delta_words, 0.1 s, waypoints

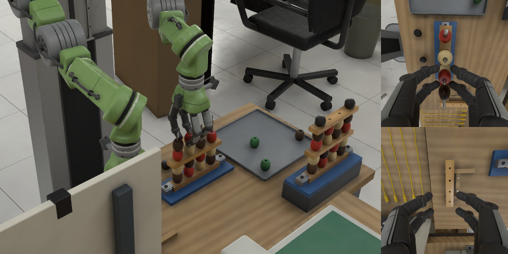R -113 889 989, 0 100 0, 74 0 68, 45, tips 18 -30 147, 18 31 146, -18 31 146, -18 -31 146. L 21 865 1221, 0 100 0, 68 0 -74, 19, tips 19 18 146, 18 -17 146, -18 -17 146, -18 17 146. Base. Camera 1019, 1 57 82, 100 -3 0

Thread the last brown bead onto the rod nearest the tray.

R down 1 close 1i500500500m500500500r500500500 L right 0 tipaway 0 open 3t500501500i500499500m500499500r500501500 B500500500
